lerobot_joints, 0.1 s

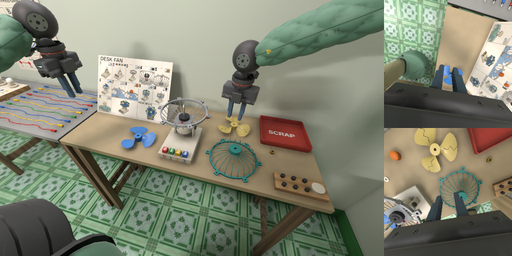R joints 129 17 -124 112 -60 60 84, 642 56 164, 0 0 -100, -14 -99 0, 29. L joints 133 100 -107 125 99 -114 -57, 459 603 247, 0 0 -100, 100 9 0, 20. Torso joints 522. Camera 138 37 510, 71 27 -65, 36 -93 0
{"right_j1.pos": 128.9, "right_j2.pos": 17.0, "right_j3.pos": -124.2, "right_j4.pos": 112.4, "right_j5.pos": -59.7, "right_j6.pos": 60.0, "right_j7.pos": 84.1, "right_grip.pos": 26, "left_j1.pos": 133.3, "left_j2.pos": 99.6, "left_j3.pos": -107.2, "left_j4.pos": 125.0, "left_j5.pos": 99.4, "left_j6.pos": -114.4, "left_j7.pos": -56.5, "left_grip.pos": 18, "t1.pos": 522.4}

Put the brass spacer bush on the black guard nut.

{"right_j1.pos": 126.6, "right_j2.pos": 22.7, "right_j3.pos": -125.9, "right_j4.pos": 114.9, "right_j5.pos": -64.3, "right_j6.pos": 60.5, "right_j7.pos": 69.3, "right_grip.pos": 26, "left_j1.pos": 133.3, "left_j2.pos": 99.5, "left_j3.pos": -107.2, "left_j4.pos": 125.0, "left_j5.pos": 99.4, "left_j6.pos": -114.5, "left_j7.pos": -56.5, "left_grip.pos": 18, "t1.pos": 521.7}
